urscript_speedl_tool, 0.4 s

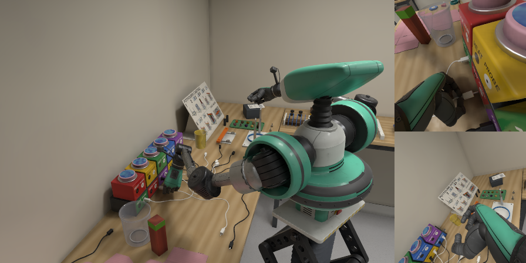R 234 534 1459, -88 47 -5, 3 17 99, 16, tips 17 25 107, 17 69 108, 7 44 74, -10 40 66, -21 39 60. L -184 875 1191, -30 90 32, 20 -27 94, 0, tips 16 -37 107, 19 -52 108, 6 -45 63, -10 -43 56, -22 -42 51. Base. Camera 895, -2 43 90, 100 4 0

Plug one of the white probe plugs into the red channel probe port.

speedl(in_tool([0.000, 0.000, 0.000, 0.00, 0.00, 0.00]), a=5) # right
rq_move(212) # right
set_thumb([0.000, 0.000, 0.000]) # right
set_index([0.000, 0.000, 0.000]) # right
set_middle([0.000, 0.000, 0.000]) # right
set_ring([0.000, 0.000, 0.000]) # right
set_little([0.000, 0.000, 0.000]) # right
speedl(in_tool([0.004, 0.002, 0.000, 0.00, 0.00, 0.00]), a=5) # left
rq_move(254) # left
set_thumb([0.000, 0.000, 0.000]) # left
set_index([0.000, 0.000, 0.000]) # left
set_middle([0.000, 0.000, 0.000]) # left
set_ring([0.000, 0.000, 0.000]) # left
set_little([0.000, 0.000, 0.000]) # left
set_base([0.000, 0.000, 0.000])
